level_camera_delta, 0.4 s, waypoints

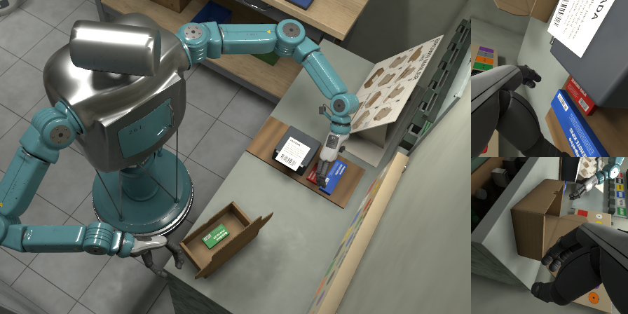R -83 1272 314, 54 59 -60, 78 -7 63, 30, tips 15 24 124, 21 69 126, 4 69 125. L 418 1295 658, 35 91 -22, 54 -1 84, 96, tips 15 33 109, 21 -126 110, 4 -127 111. Base. Camera 2209, 7 88 47, 100 -8 0

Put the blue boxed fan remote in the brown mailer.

R500500500500500500501t500500500i500500500m500500500 L511543492500498500500t499500501i500500500m500501500 B500500500
